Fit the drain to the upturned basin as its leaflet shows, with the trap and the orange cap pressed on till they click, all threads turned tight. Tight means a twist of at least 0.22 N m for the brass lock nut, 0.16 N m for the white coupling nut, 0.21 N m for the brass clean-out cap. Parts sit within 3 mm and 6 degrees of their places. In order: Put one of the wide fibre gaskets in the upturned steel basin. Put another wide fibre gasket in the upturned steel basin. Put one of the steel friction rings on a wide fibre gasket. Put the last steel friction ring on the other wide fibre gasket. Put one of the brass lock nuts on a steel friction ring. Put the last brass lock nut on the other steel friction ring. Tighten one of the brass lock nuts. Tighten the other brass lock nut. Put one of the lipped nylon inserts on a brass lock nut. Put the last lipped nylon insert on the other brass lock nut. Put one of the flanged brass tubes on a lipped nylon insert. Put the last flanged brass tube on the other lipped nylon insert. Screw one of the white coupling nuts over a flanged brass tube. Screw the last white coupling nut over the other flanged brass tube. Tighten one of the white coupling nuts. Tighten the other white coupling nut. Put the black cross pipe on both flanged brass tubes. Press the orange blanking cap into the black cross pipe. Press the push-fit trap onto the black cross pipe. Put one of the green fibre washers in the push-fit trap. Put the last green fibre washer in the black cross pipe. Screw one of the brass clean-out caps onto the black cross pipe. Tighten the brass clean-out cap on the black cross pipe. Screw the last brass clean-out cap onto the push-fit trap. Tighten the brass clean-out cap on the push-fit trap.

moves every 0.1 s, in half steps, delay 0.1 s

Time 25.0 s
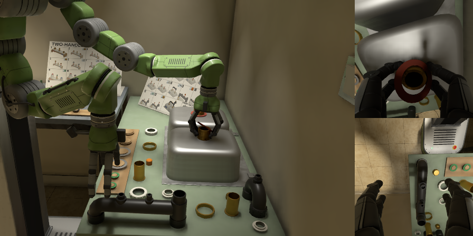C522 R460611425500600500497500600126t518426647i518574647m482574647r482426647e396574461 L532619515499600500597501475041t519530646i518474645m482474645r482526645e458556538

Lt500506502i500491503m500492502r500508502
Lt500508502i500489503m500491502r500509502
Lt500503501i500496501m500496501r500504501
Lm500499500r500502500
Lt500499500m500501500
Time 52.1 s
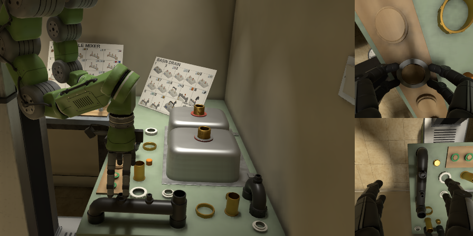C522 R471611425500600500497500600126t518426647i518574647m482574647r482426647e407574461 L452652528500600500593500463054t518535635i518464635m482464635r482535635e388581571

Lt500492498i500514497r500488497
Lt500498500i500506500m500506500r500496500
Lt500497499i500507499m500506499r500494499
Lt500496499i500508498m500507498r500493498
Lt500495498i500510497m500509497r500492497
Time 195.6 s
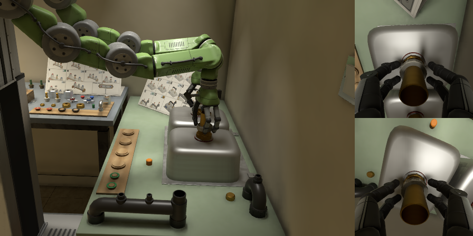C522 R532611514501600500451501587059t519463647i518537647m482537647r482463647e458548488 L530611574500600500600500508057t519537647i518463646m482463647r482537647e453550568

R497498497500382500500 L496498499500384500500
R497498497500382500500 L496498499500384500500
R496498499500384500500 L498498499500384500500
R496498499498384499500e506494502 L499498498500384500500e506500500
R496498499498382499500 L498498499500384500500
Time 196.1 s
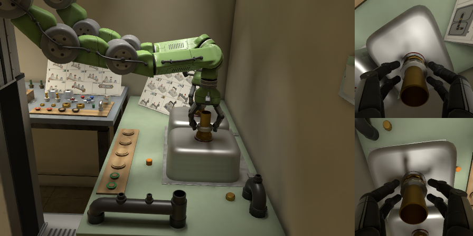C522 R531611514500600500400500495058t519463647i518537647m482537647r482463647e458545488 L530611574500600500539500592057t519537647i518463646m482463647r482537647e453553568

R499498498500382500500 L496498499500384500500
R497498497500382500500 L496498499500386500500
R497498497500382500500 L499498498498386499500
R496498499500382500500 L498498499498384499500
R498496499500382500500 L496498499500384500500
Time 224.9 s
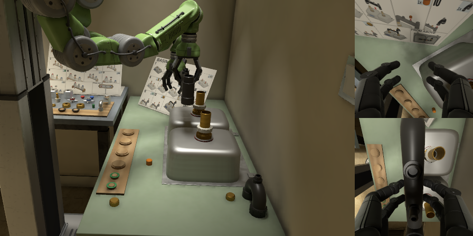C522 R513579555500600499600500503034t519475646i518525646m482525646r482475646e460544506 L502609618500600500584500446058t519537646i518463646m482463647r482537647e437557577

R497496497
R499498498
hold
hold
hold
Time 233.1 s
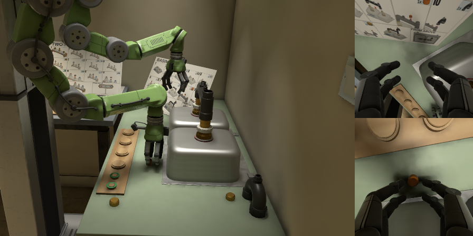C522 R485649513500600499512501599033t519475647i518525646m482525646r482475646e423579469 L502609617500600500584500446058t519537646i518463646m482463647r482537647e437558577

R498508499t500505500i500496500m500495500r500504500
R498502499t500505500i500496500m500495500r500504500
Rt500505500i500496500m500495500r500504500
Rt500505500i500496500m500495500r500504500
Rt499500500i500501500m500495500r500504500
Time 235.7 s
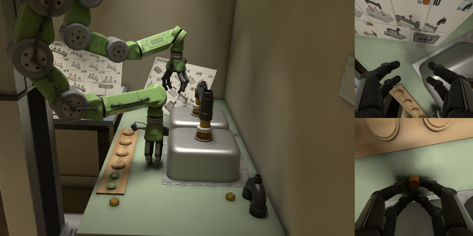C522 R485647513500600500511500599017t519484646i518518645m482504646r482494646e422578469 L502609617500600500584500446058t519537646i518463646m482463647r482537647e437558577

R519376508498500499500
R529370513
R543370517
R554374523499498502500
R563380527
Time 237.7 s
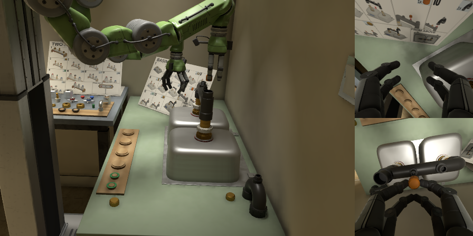C522 R538570535500600500509500600017t519484646i518518645m482505646r482494646e475531498 L502609617500600500584500446058t519537646i518463646m482463647r482537647e437558577

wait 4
R497498497
hold
R497498497
hold
hold
R492504498
R487510496
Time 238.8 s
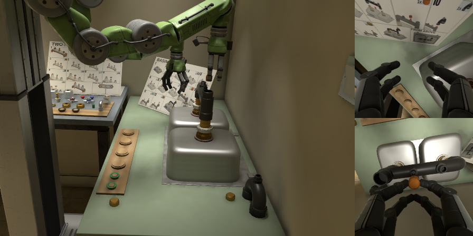C522 R538570535500600500509500600017t519484646i518518645m482505646r482494646e474531498 L502609617500600500584500446058t519537646i518463646m482463647r482537647e437558577

R485518495e491512495
R487524496e491514495
R490522497e494516498
R494516498e498512499
R496514499e500508500
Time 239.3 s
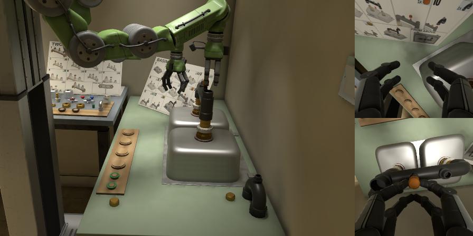C522 R536575535500600500509500600017t519484646i518518645m482505646r482494646e472535497 L502609617500600500584500446058t519537646i518463646m482463647r482537647e437558577

R499516498
R499514498
R497510497
hold
hold
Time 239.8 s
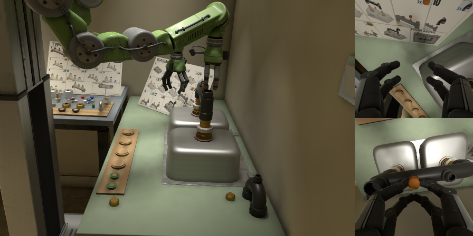C522 R536579535500600500509500600017t519484646i518518645m482505646r482494646e471538497 L502609617500600500584500446058t519537646i518463646m482463647r482537647e437558577

hold
R499504498t500520491i500473488m500469481r500530481
R497510497t500531481i500458473m500456463r500544464
R495516496t500537475i500451464m500451452r500549453
R495522496i500450463m500451451r500550452
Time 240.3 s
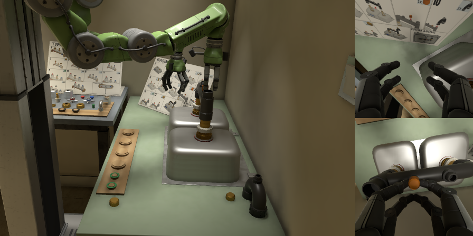C522 R536580535500600500509500600017t519485645i518518645m482504646r482494646e471538497 L502609617500600500584500446058t519537646i518463646m482463647r482537647e437558577

R495526496
R495528496t500535477i500449463
R495528496i500449462
hold
hold
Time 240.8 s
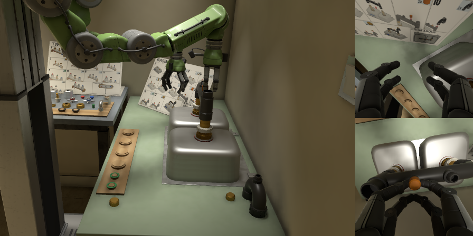C522 R535581535500600501509499600015t518486644i518518645m482504646r482495646e471539497 L502609617500600500584500446058t519537646i518463646m482463647r482537647e437558577

R495520496
R497512497
R497504497
R496494499
R496490499
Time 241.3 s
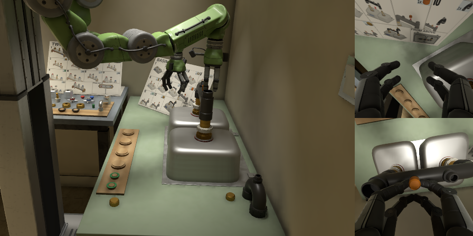C522 R536580535499600500509500600016t518486644i518518645m482504646r482495646e472538497 L502609617500600500584500446058t519537646i518463646m482463647r482537647e437558577

R497486497
R497484497
R497486497
R499490498
R499494498
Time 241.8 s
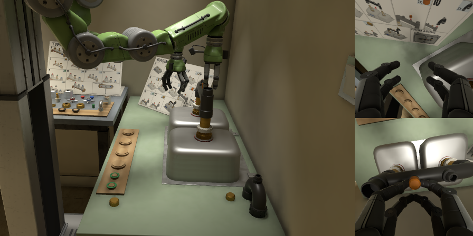C522 R535578535500600500509500600016t519486644i518518645m482504646r482495646e471537497 L502609617500600500584500446058t519537646i518463646m482463647r482537647e437558577

hold
hold
hold
R497502497
R497508497
R497510497
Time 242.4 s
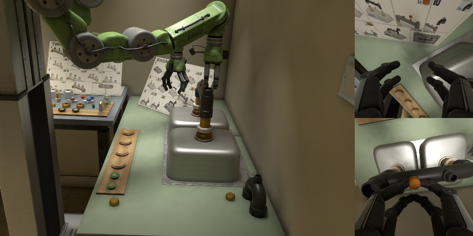C522 R536579535500600500509500600016t519486644i518518645m482504646r482495646e471537497 L502609617500600500584500446058t519537646i518463646m482463647r482537647e437558577

R499506498
hold
R496498499
R496500499
hold
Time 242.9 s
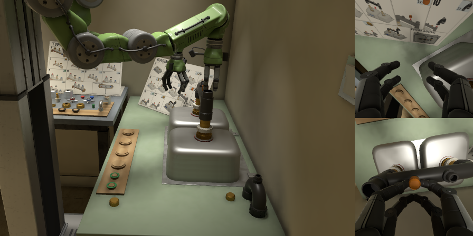C522 R536580535500600500509500600016t519486644i518518645m482504646r482495646e471538497 L502609617500600500584500446058t519537646i518463646m482463647r482537647e437558577

hold
Rt500520490i500470485m500470480r500530480
Rt500499500i500499500m500499500r500501500
Ri500501500m500501500r500499500
Rt500499500i500501500m500501500r500499500
Rt500499500i500501500m500501499r500499499
Rt500498500i500502500m500501499r500499499
Rt500490501i500509501m500512500r500489500
Rt500487501i500512501m500518500r500483500
Rt500490501i500508500m500517500r500484500
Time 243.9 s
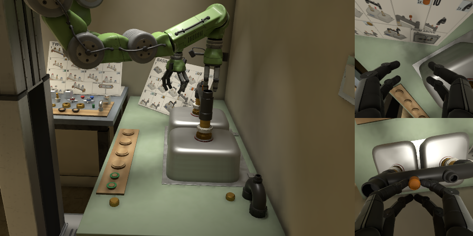C522 R535580535500600500509500600026t519480645i518522646m482508646r482490646e471539497 L502609617500600500584500446058t519537646i518463646m482463647r482537647e437558577

Rt500497501i500502500m500511500
Rt500502501i500498500r500495500
Rt500503500i500496500
Rm500501500
Rt500501500
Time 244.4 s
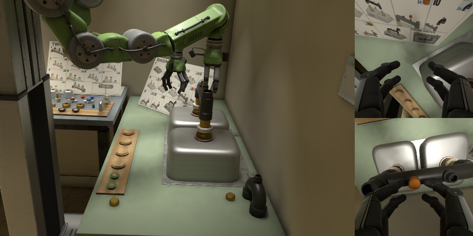C522 R535580535500600500509500600039t519473647i518528646m482525646r482474646e471539497 L502609617500600500584500446058t519537646i518463646m482463647r482537647e437558577

hold
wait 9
R497486497t500494500i500506500m500506500r500494500
R499474496500502500500t500492500i500508500m500509500r500491500
R506476495500508500500
R516486490500516500500
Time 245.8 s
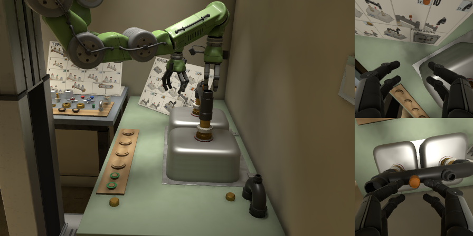C522 R536578535500600500510500600045t519469647i518530646m482530647r482470646e472537497 L502609617500600500584500446058t519537646i518463646m482463647r482537647e437558577

R538498478500526500500
R561508464500532500500
R569516446501536498500
R559518430501536498500
R524520415501536498500
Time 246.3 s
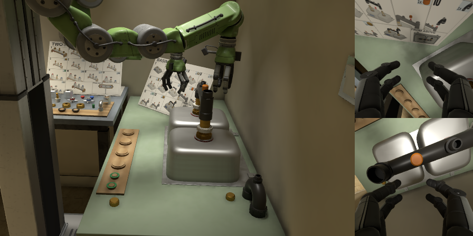C522 R548578527499600499534501594052t519466647i518534646m482534646r482466646e480534495 L502609618500600500584500446058t519537646i518463646m482463647r482537647e437558577

R488522409501536498500
R462528413501534498500
R451530427500534500500
R462530453499528502500
R480526477499522502500
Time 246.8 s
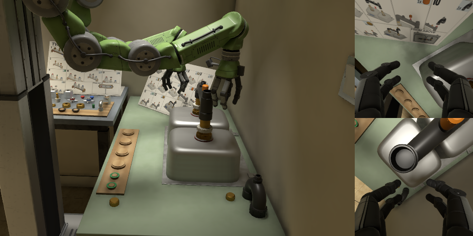C522 R545585505500600500563499577052t519466647i518534646m482534646r482465646e475546483 L502609617500600500584500446058t519537646i518463646m482463647r482537647e436558577

R492516493
hold
hold
hold
B501500500
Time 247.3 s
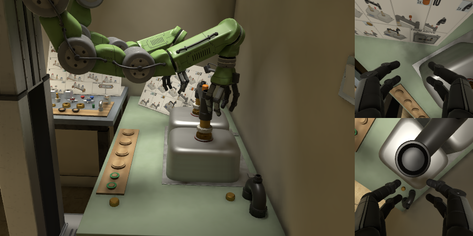C522 R543589503500600500570500571052t519466647i518534646m482534646r482465646e472550481 L502609617500600500584500446058t519537646i518463646m482463647r482537647e437558577

R497498497 B508500500
B520499500
B531498500
B537498500
B536498500
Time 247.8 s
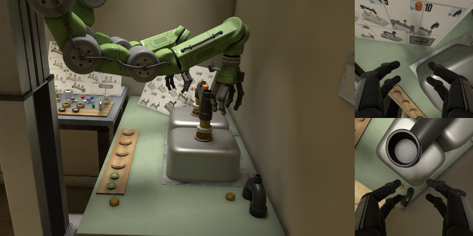C522 R549588502500600500570500571052t519466647i518534646m482534646r482465646e480549481 L508609617501600500584499446058t519537646i518463646m482463647r482537647e444558577

B529499500
B516499500
hold
hold
hold
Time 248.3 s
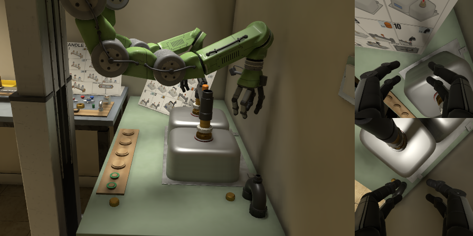C522 R564590502499600500570501571052t519466647i518534646m482534646r482465646e492550481 L523610617500600500584500446058t519537646i518463646m482463647r482537647e456558577

hold
hold
hold
hold
hold
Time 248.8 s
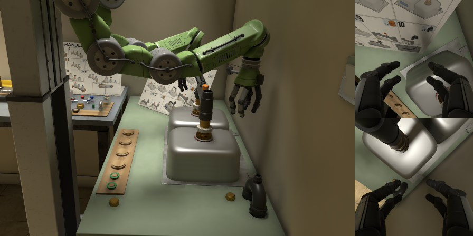C522 R563589502499600500570501571052t519466647i518534646m482534646r482465646e492549481 L522609617500600500584500446058t519537646i518463646m482463647r482537647e457558577

hold
hold
R502512486500510500500
R507530469500522500500
R512554445500534500500
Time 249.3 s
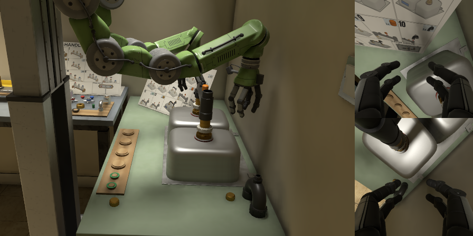C522 R562590501500600500572500569052t519466647i518534646m482534646r482465646e492550480 L521609617500600500584500446058t519537646i518463646m482463647r482537647e456558577

R514576425501540498500
R517588411501544498500
R515594408501544498500
R515596415501544498500
R514592427501544498500
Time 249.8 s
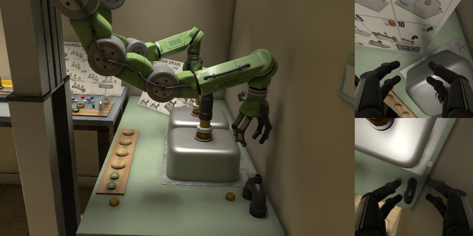C522 R567611481500600500593500538052t519466647i518534646m482534646r482465646e491561471 L522609617500600500584500446058t519537646i518463646m482463647r482537647e456558577

R511570451499536498500
R503546476499526498500
R498520491501514498500
hold
R498498499
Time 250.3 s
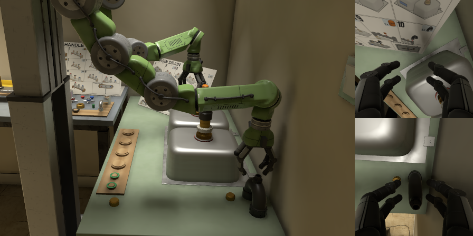C522 R569628470500600501600500510052t519466647i518534646m482534646r482465646e492565466 L522609617500600500584500446058t519537646i518463646m482463647r482537647e456558577

hold
hold
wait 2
R498498501
hold
hold
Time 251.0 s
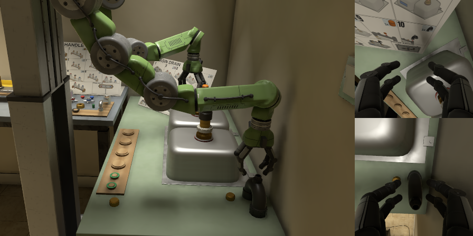C522 R569628470500600501600500510052t519466647i518534646m482534646r482465646e492565466 L522609617500600500584500446058t519537646i518463646m482463647r482537647e456558577

hold
R500508500
R502520499
R501538498
R501552498498498499500
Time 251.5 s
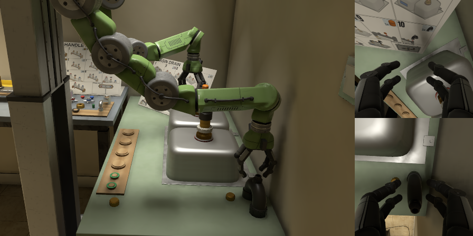C522 R570631470500600500600500510052t519466647i518534646m482534646r482465646e492564466 L522609617500600500584500446058t519537646i518463646m482463647r482537647e456558577

R500558500
R498554501501498498500t500503500i500498500m500497500r500502500
R498538499t500508500i500492500m500492500r500508500
R498522499t500512500i500488500m500488500r500512500
R498510499t500512500i500489500m500488500r500512500
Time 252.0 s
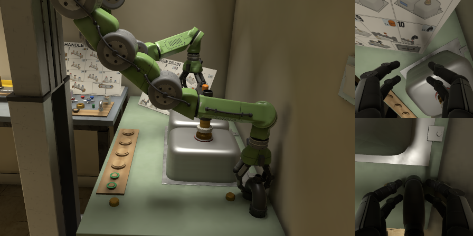C522 R570644470500600500599500511044t519471647i518531646m482530647r482469646e494563467 L522609617500600500584500446058t519537646i518463646m482463647r482537647e456558577

R496502499500498500500t500512500i500489500m500488500r500512500
Rt500511500i500489500m500488500r500512500
Rt500502500i500490500m500497500r500507500
Rt500508496i500488495m500486494r500513495
Rt500516492i500477489m500475488r500524489
Rt500520490i500473485m500471485r500529485
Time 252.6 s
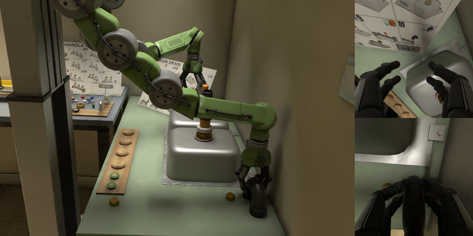C522 R570645470500600500599500512022t519482647i518520648m482520647r482479648e495563467 L522609617500600500584500446058t519537646i518463646m482463647r482537647e456558577

Ri500473487m500471486r500529486
Rt499518492
hold
R498496499
R498482499500496500500
R498462499500488500500
R499430502500482500500
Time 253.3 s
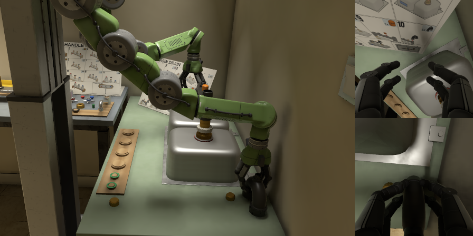C522 R570643470500600500599500514020t519484646i518520647m482520647r482479647e494564467 L522609617500600500584500446058t519537646i518463646m482463647r482537647e456558577

R496400505500478500500t499519491i500471485m500469485r500531485
R493382515500476500500t499521490i500467483m500466482r500534482
R492376525500476500500t499524488i500464480m500463479r500537479
R491382537499476502500t499525486i500462478m500461477r500539477
R489400543499478502500
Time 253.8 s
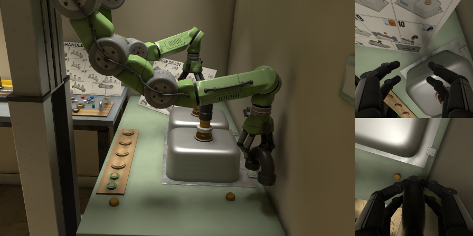C522 R569615474501600500594499535020t519484646i518520647m482520647r482479647e491563468 L522609617500600500584500446058t519537646i518463646m482463647r482537647e456558577

R491430537499480502500t499525487
R495454524499486502500
R497476511499492502500
hold
hold
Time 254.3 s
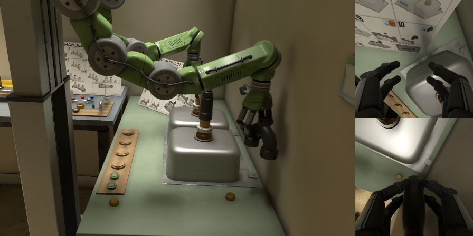C522 R568601481500600500588500547020t519484645i518520647m482520647r482479647e493558471 L522609617500600500584500446058t519537646i518463646m482463647r482537647e456558577

hold
B496500500
B484500500
R494496498 B468501500
B455501500
B452501500
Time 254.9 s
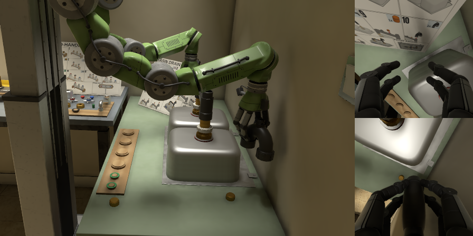C522 R563603481499600500588501547020t519484645i518520647m482520647r482479647e486558471 L517610617499600500584501446058t519537646i518463646m482463647r482537647e449558577

R488490498499500498500 B457500500
B470500500
B487500500
hold
hold
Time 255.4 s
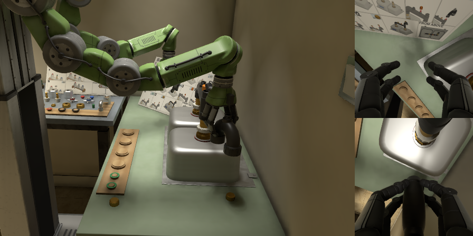C522 R539600481501600500588499547020t519484645i518520647m482520647r482479647e467558471 L494608616501600500584499446058t519537646i518463646m482463647r482537647e431558577

hold
hold
hold
R488492498
hold
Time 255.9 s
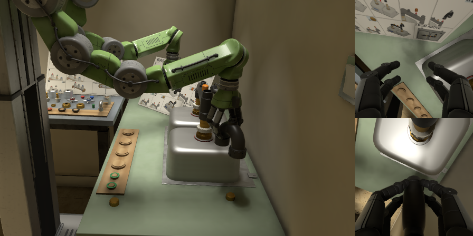C522 R543601481500600500588500547020t519484645i518520647m482520647r482479647e468558471 L497609616500600500584500446058t519537646i518463646m482463647r482537647e431558576

hold
hold
R498482499500486500500
R493458504500472500500
R490430520500458500500
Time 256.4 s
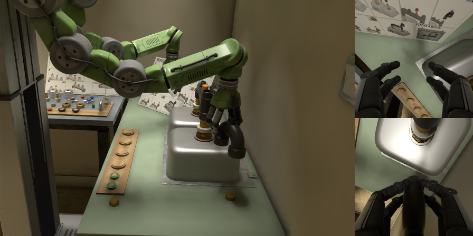C522 R543600481500600500586500550020t519484645i518520647m482520647r482479647e468557471 L497609616500600500584500446058t519537646i518463646m482463647r482537647e431558577

R488408538500448500500
R488398561500444500500
R487398578498442499500
R484400587500442500500
R482406587500444500500
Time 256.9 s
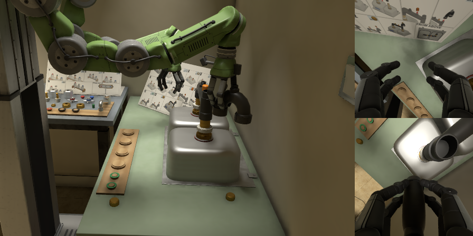C522 R540577494500600500554500584020t519484645i518520647m482520647r482479647e469541477 L497609616500600500584500446058t519537646i518463646m482463647r482537647e431558577

R481422578500444500500
R483440564500444500500
R489470543500454500500
R494496521500466500500
R498504506500482500500
